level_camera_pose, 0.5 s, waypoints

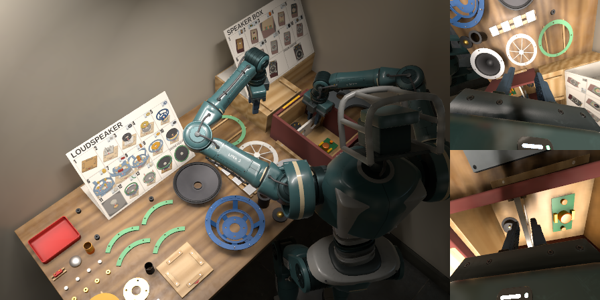R 355 1337 1127, 0 100 -1, 69 -1 -73, 24. L 97 1117 1005, 0 100 1, -21 0 98, 42. Base. Camera 1430, 0 81 59, 100 0 0
R589834532500600499569499427024 L524779501500600501479500598042 B500500500

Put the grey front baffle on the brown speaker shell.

R589822532500600499569499428061
